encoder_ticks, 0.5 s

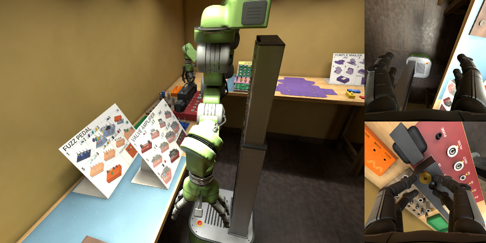R joints 50 3 77 23 134 132 -65, 395 -565 190, 2 3 -100, -83 55 0, 32, tips 18 -24 146, 18 24 147, -18 24 146, -18 -24 146. L joints 96 -29 89 54 118 151 -151, 45 573 204, 0 0 -100, 99 12 0, 126, tips 18 74 147, 18 -74 147, -18 -74 147, -18 74 147. Torso joints 838. Base. Camera -24 904 722, 27 -81 -51, -96 -29 -4
2622,2086,2925,2314,3571,3547,1314,32,18,-24,146,18,24,147,-18,24,146,-18,-24,146,3135,1723,3060,2657,3389,3761,329,126,18,74,147,18,-74,147,-18,-74,147,-18,74,147,838,0,0,2048

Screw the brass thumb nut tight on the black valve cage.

2634,2059,3005,2236,3561,3531,566,32,18,-24,146,18,24,147,-18,24,146,-18,-23,146,3135,1721,3069,2651,3384,3766,324,126,18,74,147,18,-74,147,-18,-74,147,-18,74,147,835,0,0,2048
